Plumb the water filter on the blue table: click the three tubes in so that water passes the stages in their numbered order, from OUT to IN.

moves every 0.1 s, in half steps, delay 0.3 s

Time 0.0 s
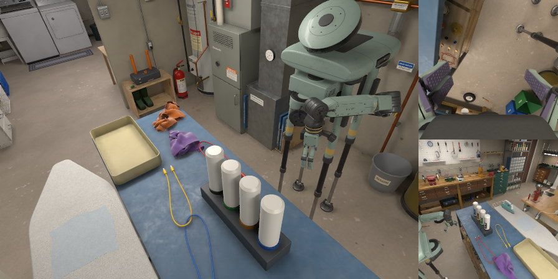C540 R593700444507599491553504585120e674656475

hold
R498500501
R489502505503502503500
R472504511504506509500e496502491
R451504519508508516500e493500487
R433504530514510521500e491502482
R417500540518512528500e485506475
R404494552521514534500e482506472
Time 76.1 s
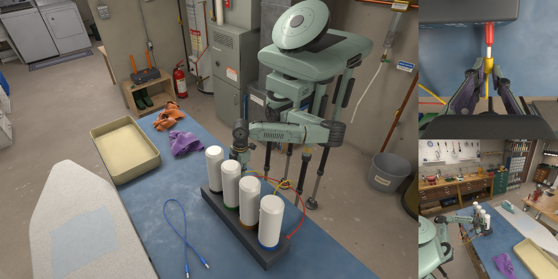C540 R516719445496600496446501584013e609668446

R498502486
R498502492
hold
hold
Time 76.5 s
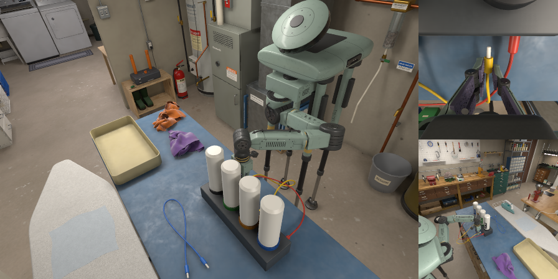C540 R518722437500600501443499582013e608670444

hold
hold
R495498495498498501500
R489498490498496501500
R489500488
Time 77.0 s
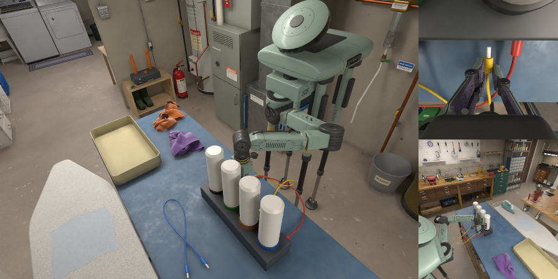C540 R518722436500600500444500583013e607671444

R490500492
R490500494e491494498
R490500492e489492499
R487500491
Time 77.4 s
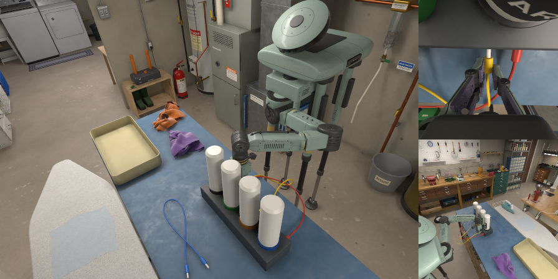C540 R516722434500600500442500581013e606670444

R485500489
R487498491
R487498491
R487500489
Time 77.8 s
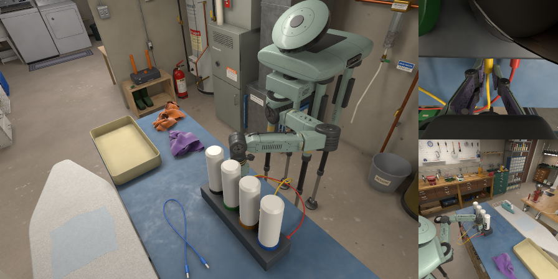C540 R514722433500600500442500582013e603670443

R485500489
hold
hold
R497500497
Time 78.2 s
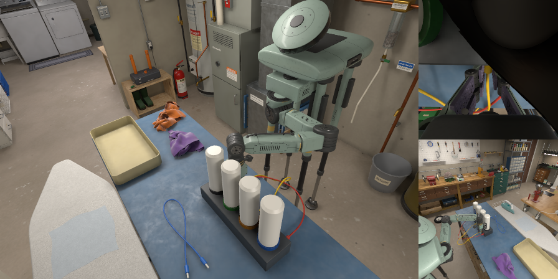C540 R512722431501600500442500582013e601670442

R502500499
R502500501
R504498501
hold
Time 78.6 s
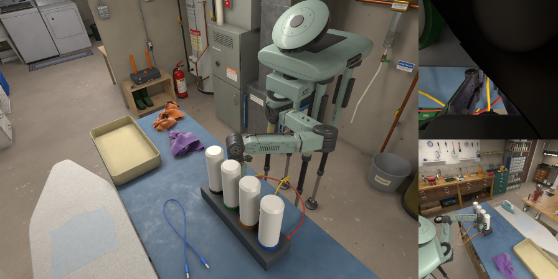C540 R512722431500600500442500582013e600670442

hold
R500500500
hold
hold
hold
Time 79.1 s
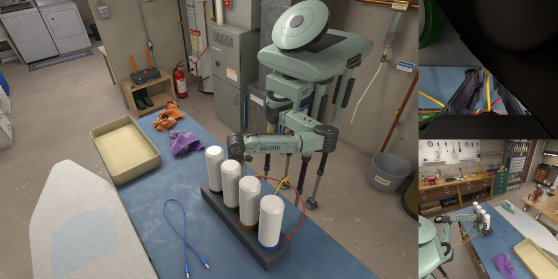C540 R512722431500600500442500582013e601670442

R502500499500500500515
hold
hold
hold
hold
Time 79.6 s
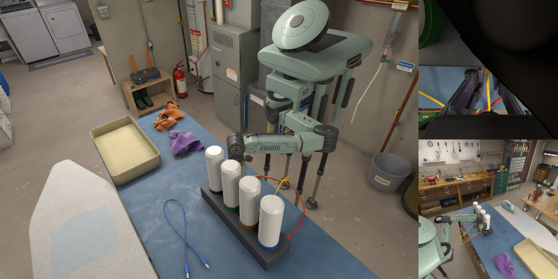C540 R512722431500600500442500582016e601670442

hold
R501496502
R508488506
R515476511500498500500
R523458517
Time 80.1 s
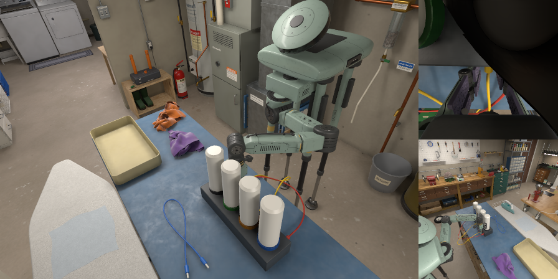C540 R512722431500600500442500582028e601670442

R522448529499490502500
R516448545493468506500e531458525
R506454556487452512500e533448531
R502458553482450519500e535458532
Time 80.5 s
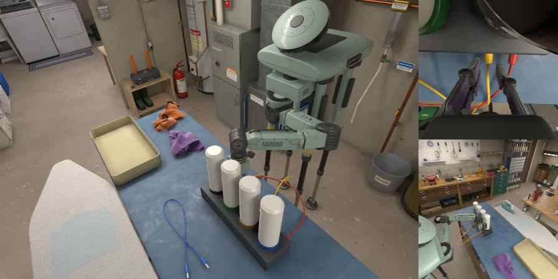C540 R515717433500600499441500581028e604668444

R499464542481458523500e532492519
R496478526479474524500e529514509
R495490514481484522500e527514507
R494494510486492516500e519506508
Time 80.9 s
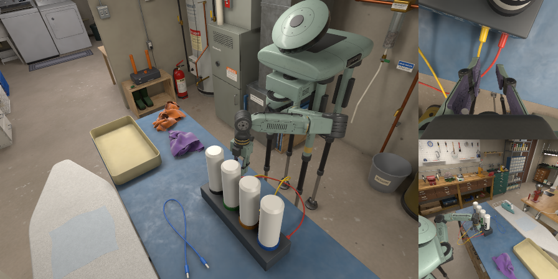C540 R517706444492599488420501560028e611659450

R493496506492496510500
R497500503499498504500
hold
hold
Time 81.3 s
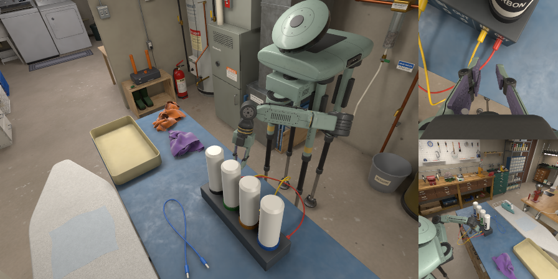C540 R516703449479594472412495548028e617660452

hold
B500497500
B501490500
R498500501 B501481500
B501473500
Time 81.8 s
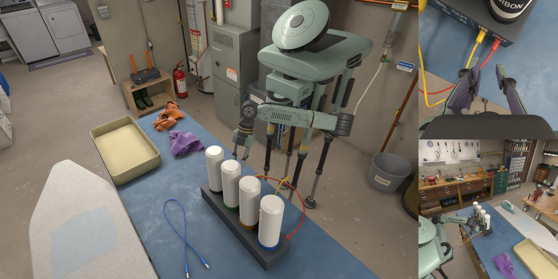C540 R516703449478593472412493547028e617661452

B501467500
B501465500
B501463500
B501465500
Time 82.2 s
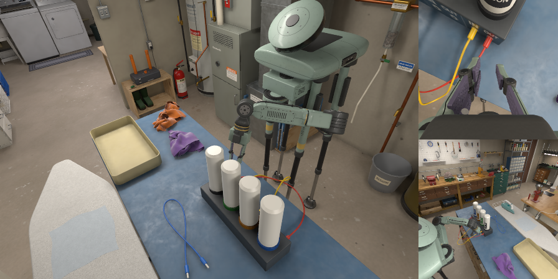C540 R511703454478593472412493547028e612661458

B500469500
B500475500
B501482501
B501490500
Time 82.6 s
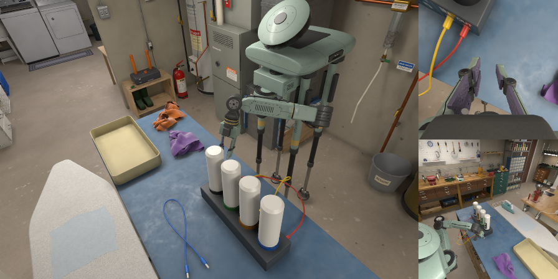C540 R501703467478593472412493547028e602661470

hold
hold
hold
hold
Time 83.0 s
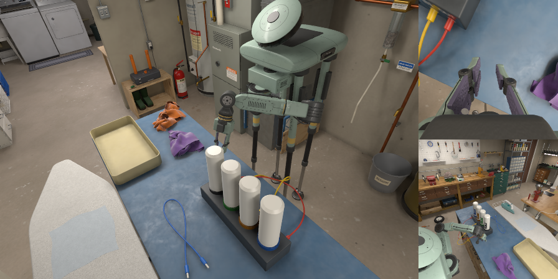C540 R495703474478593472412494547028e597661477

hold
R494500500501496502500
R485500500501492504500
R471498501504486507500
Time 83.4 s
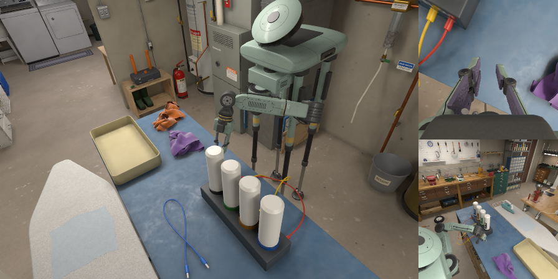C540 R495703473478593472412493547028e597661477

R459498500507478511500
R444498498510470514500e447510472
R433500495512462515500e435518465
R425502489515456517500e431502475
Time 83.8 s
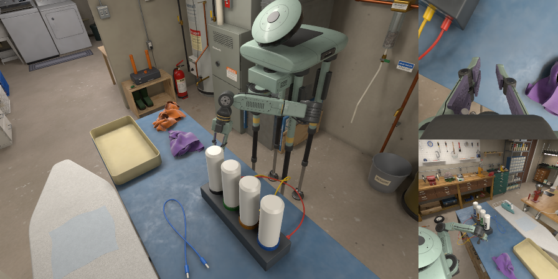C540 R492702473477593472409490541028e594660476

R421502481517452516500
R422504477519450516500
R422506471518448514500
R426508463518448512500
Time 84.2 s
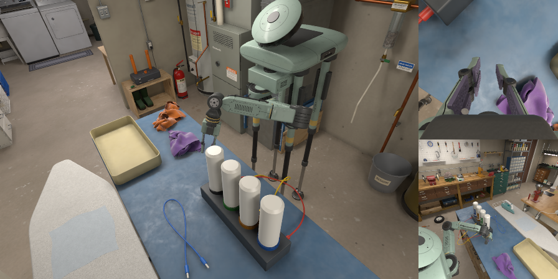C540 R477702472474593474404477513028e580661470

R429508459519448509500e426524484
R434510455520448507500e424528487
R437514448519446503500e424516495
R444514444517446502500
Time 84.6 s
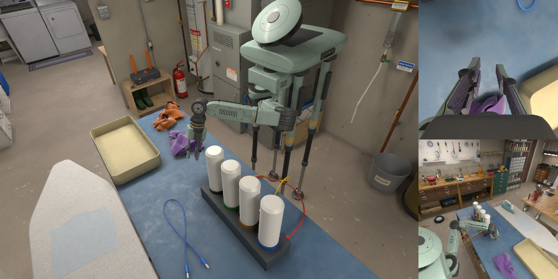C540 R460704466475594477409469471028e564660466

R449514441518446499500
R457518437518446497500
R462522433517446495500
R471524429515450494500
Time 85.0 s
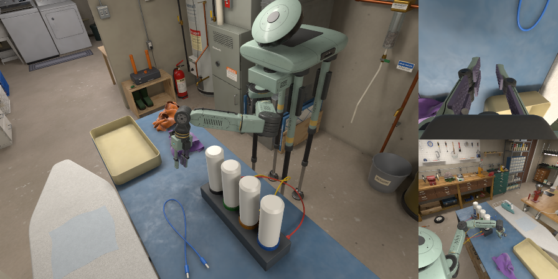C540 R447706455481597483430474433028e547665465

R480526431514456492500e429504521
R488526439512462491500e432504524
R494520446508468492500e438508524
R499520457505476495500e451514517
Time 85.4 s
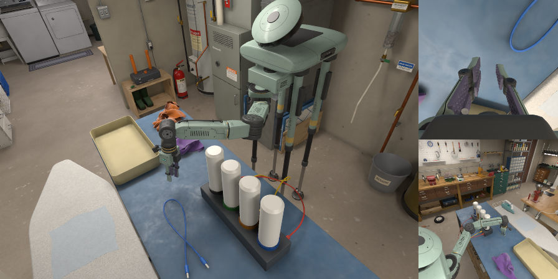C540 R438711440490599491461488408028e530669467

R503516464505482495500
R504512474503490495500
R503506487499494498500
R500504494
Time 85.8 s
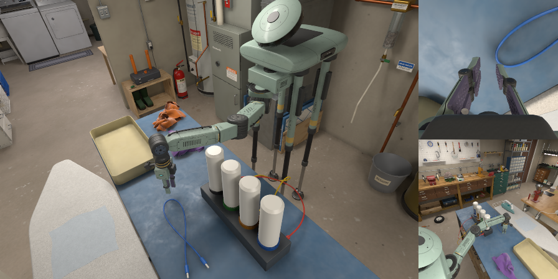C540 R436716429498600499485498401028e516671472

hold
R500500500500500500500
hold
hold
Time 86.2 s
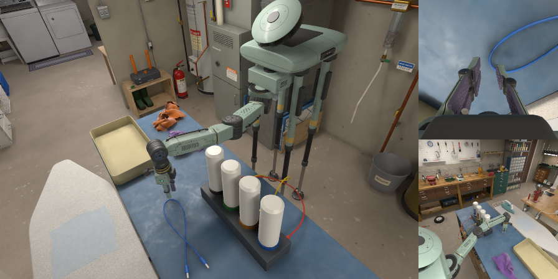C540 R437718425500600500491500400028e511672475

R499506498
R501512498
R503522497500502500500
R505526495
R503528495500502500500
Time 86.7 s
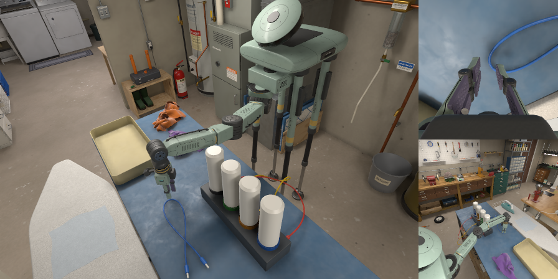C540 R437718425500600500491500400028e511673474

R501526498
R500520500
R500514500
R500510500
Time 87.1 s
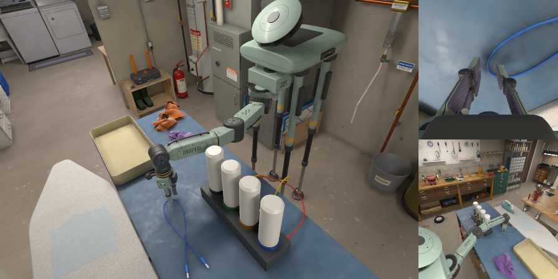C540 R438724424500600500490500401028e513675473

R500506500
hold
R500502500500500500472
hold
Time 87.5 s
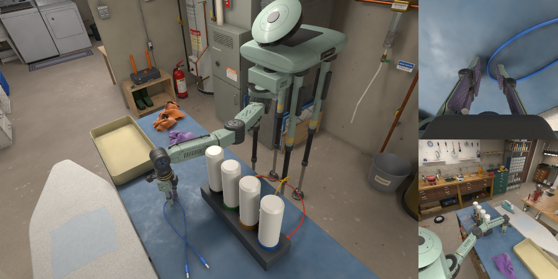C540 R438727424500600500489500401028e513677472

hold
hold
hold
hold
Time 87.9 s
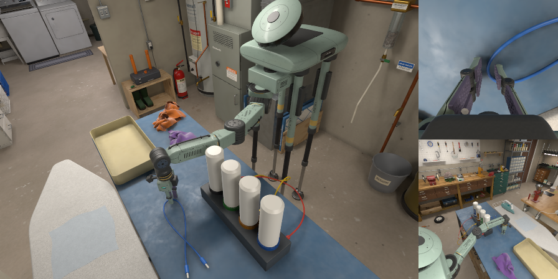C540 R438728424500600500489500401019e514677472

hold
hold
hold
hold
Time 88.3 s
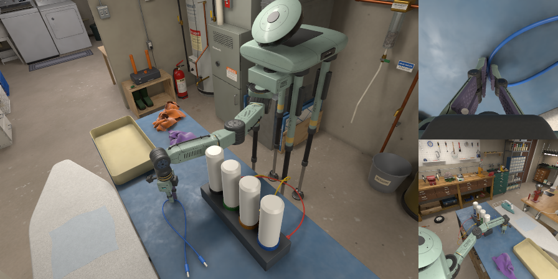C540 R438728424500600500489500401006e514677472

R500496500
R500488500
R500478500
R501468502
R499464502
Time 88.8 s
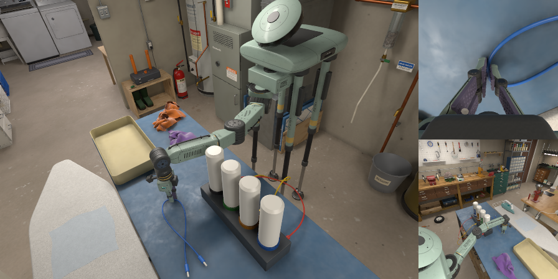C540 R438727424500600500489500401006e514677472

R499478502
R500492500
hold
R500500500
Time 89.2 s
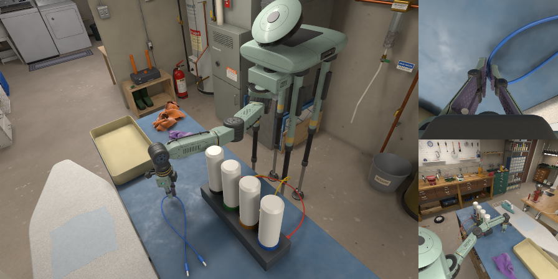C540 R438720424500600500489500401006e512674473

hold
R500494500
R500484500499500502500
R501470502495502505500e517476495
R501456502493504506500e524468496
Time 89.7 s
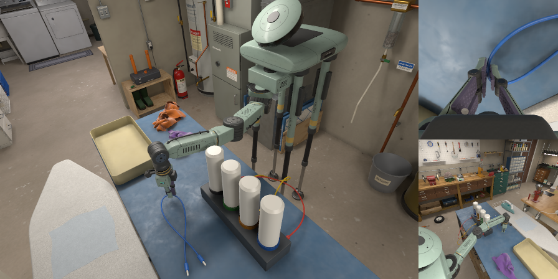C540 R438720424500600500489500401006e512674474

R501440504492506508500
R500428506488508511500
R500420508485510512500
R499412511483514513500
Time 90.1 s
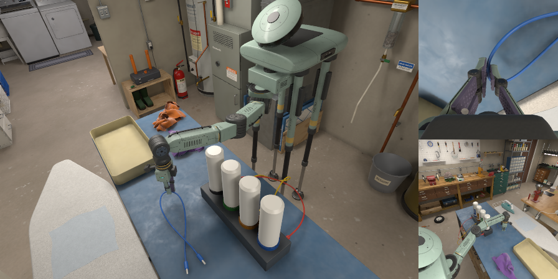C540 R438712425496600496487495401006e515670473

R499410513483518513500e540452504
R499410513483520513500
R502412516481520513500e537472499
R501414518480524511500e532482498
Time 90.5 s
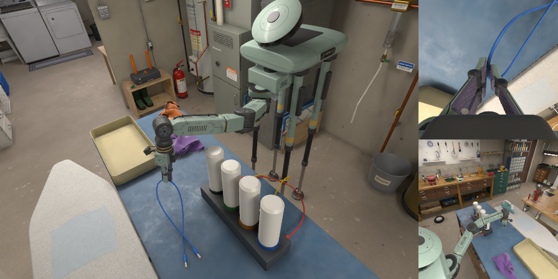C540 R437694427486598485479482404006e524661472

R501418518479526508500e523486500
R502418522479526506500e517488502
R503418526478530504500e511492501
R505418528478532502500e509486504
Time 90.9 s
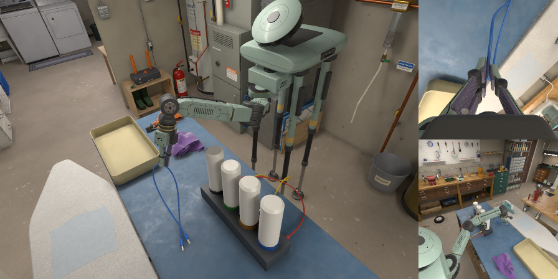C540 R438675430474593474466466413006e532654472

R506424530479534497500e509474510
R507426535480536493500
R510432539481538491500e497480511
R513438540480540489500e494486510
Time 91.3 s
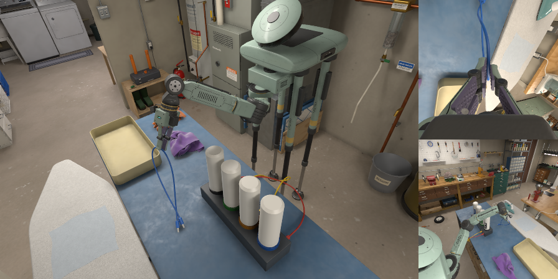C540 R438656436465587466448451430006e535651473

R517448541481542484500
R522454544485544481500
R524462545486542479500
R527474540488538478500
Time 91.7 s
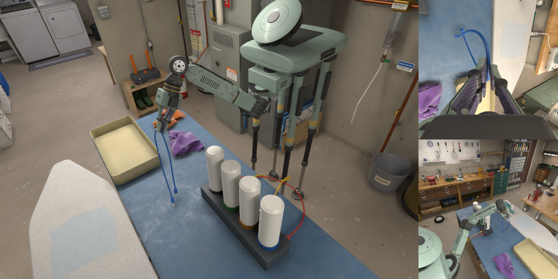C540 R441642445461585464427448456006e536646475

R526482537491534482500
R525488531494530483500
R521494525496524486500e510488506
R516498521497518490500
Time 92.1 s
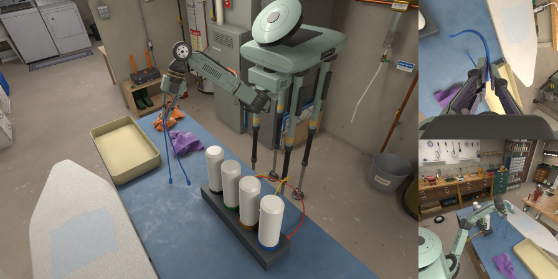C540 R446635454463587467410457487006e536642478

R512500513498512492500
R508500506498508494500
R503500503
hold
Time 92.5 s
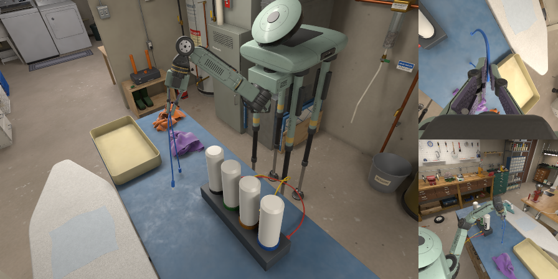C540 R451633459466589470406465504006e538640479

hold
hold
hold
hold
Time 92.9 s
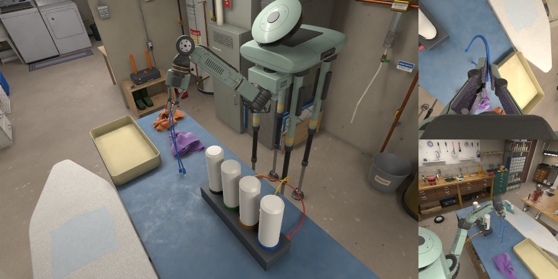C540 R451633460467590471406467507006e538639479

hold
hold
hold
hold
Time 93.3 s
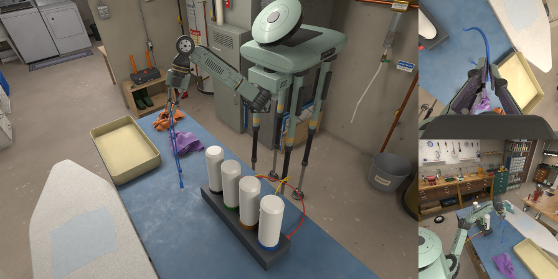C540 R451633460467590471406467506006e538639479

hold
hold
hold
hold
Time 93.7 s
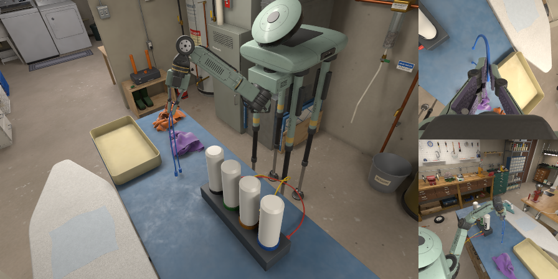C540 R451633460467590471406467506006e538639479

hold
hold
hold
hold
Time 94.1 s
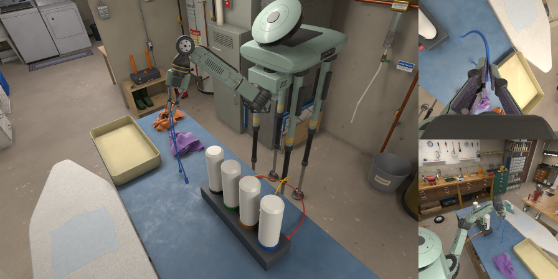C540 R451633460467590471406467506006e538639479

hold
hold
hold
hold
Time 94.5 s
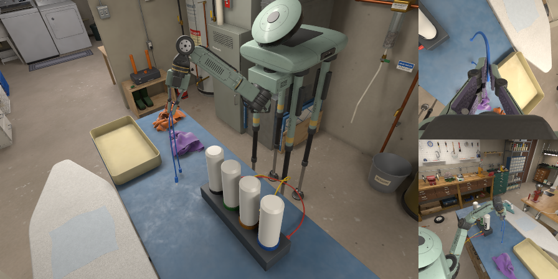C540 R451633460467590471406467506006e538639479

hold
hold
hold
hold
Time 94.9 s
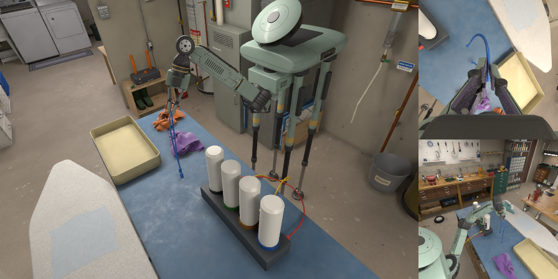C540 R451633460467590471406467506006e538639479

hold
hold
hold
hold
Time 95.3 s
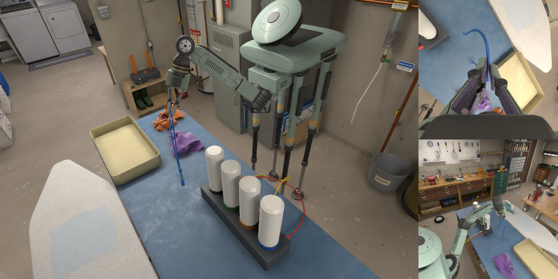C540 R451633460467590471406467506006e538639479

hold
hold
hold
hold
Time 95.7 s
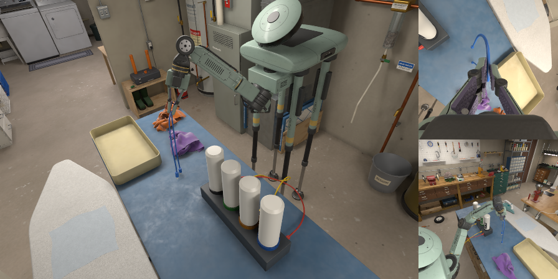C540 R451633460467590471406467506006e538639479

hold
hold
hold
hold
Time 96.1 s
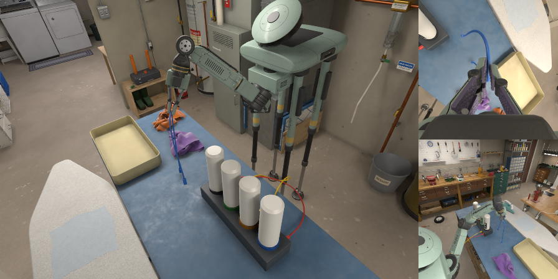C540 R451633460467590471406467506006e538639479

hold
hold
hold
hold
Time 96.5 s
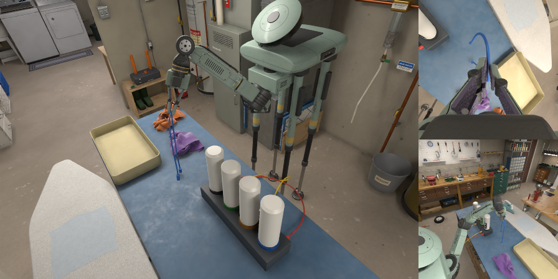C540 R451633460467590471406467506006e538639479

hold
hold
hold
hold
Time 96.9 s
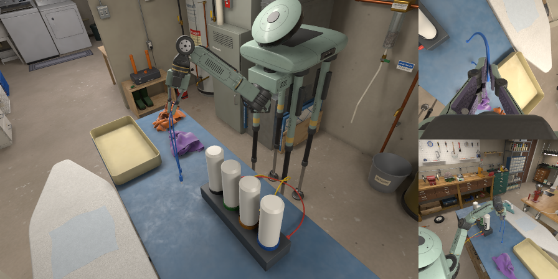C540 R451633460467590471406467506006e538639479

hold
hold
hold
hold
